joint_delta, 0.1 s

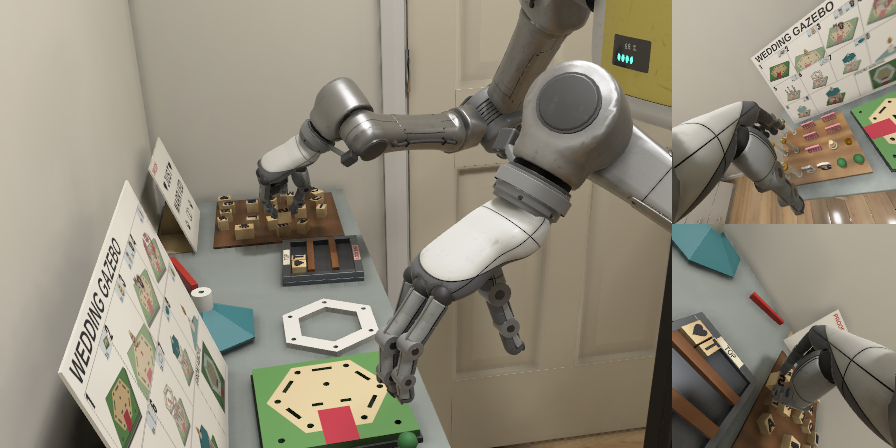R joints -11 37 -3 121 2 -78 24, 449 -529 81, -8 -35 -93, 97 -23 1, 10, tips 16 32 134, 17 67 135, 7 48 68, -12 47 60. L joints 30 44 -39 134 25 -99 62, 552 199 218, 0 0 -100, -100 0 0, 104, tips 9 10 133, 25 -112 135, 6 -113 135, -11 -113 131. Torso joints 812. Base. Camera 866 688 596, -36 -84 -39, -91 41 -5

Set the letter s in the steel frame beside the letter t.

R545436437518405394554490t501511497i501490497m500500500r500500500 B500500500
